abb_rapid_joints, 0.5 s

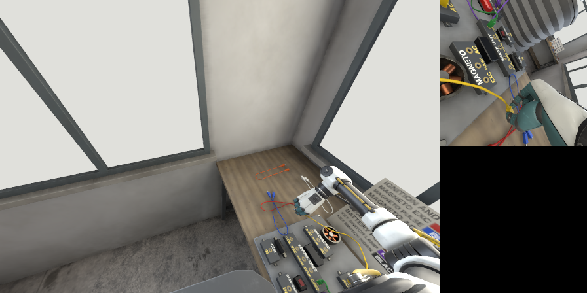R joints -1 59 79 98 -91 -128, 325 -483 57, 27 11 -96, -37 93 0, 1, tips 15 35 124, 16 56 125, 7 45 63, -10 42 56, -22 42 51. Torso joints 443. Base. Camera 84 -41 739, 75 -19 -63, -25 -97 -1
MoveAbsJ [-0.8,58.6,79.4,98.1,-91.1,-128.2], vmax, fine, tool0;
g_MoveTo 0.8;
Set_thumb [15.2,34.9,123.9];
Set_index [16.0,56.2,125.2];
Set_middle [6.8,45.2,63.1];
Set_ring [-10.3,41.9,55.9];
Set_little [-21.8,41.7,51.1];
Set_torso [443.3];
Set_base [0.0,0.0,0.0];

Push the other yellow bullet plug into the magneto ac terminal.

MoveAbsJ [-2.0,64.1,83.9,101.4,-99.9,-84.7], vmax, fine, tool0;
g_MoveTo 0.3;
Set_thumb [17.1,52.5,117.8];
Set_index [19.1,39.0,118.2];
Set_middle [6.7,45.2,63.1];
Set_ring [-10.2,43.4,55.3];
Set_little [-21.3,41.1,51.9];
Set_base [-0.1,-0.2,0.0];
